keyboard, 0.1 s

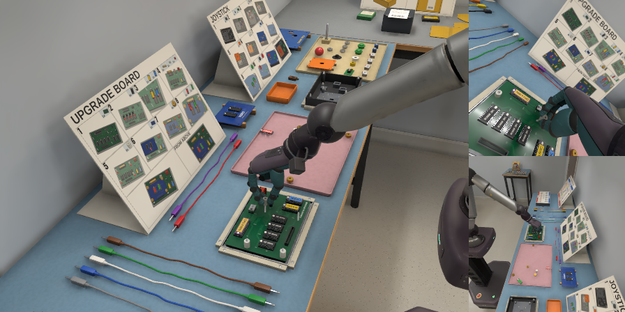R 52 642 755, 0 100 0, -92 0 38, 2, tips 14 37 125, 24 54 126, 6 55 126, -10 43 55, -22 42 50. Base. Camera 693, -2 57 82, 100 3 0

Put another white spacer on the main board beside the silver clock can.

> f1 x2
